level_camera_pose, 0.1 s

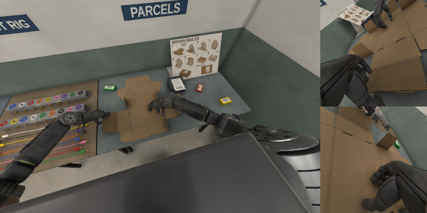R -40 646 359, 0 100 1, -91 -1 41, 41, tips 12 12 104, 18 65 105, 3 66 105, -11 66 102, -23 68 92. L -346 624 285, 8 99 8, -69 11 -72, 26, tips 12 -12 91, 13 -66 91, 5 -37 62, -9 -34 56, -18 -33 50. Base. Head -16 58. Camera 661, 0 85 52, 100 0 0
R490662340500600501409499541041t500500500i500500500m500500500r500500500l500500500 L414656321508599508431511428026t500500500i500500500m500500500r500500500l500500500 B500500500 E500500

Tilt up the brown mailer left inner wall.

R490664340498600501409498541026t508512499i500501500 L415656322508599508432512428011t505495498i500501500m500501500r500501500l500501499
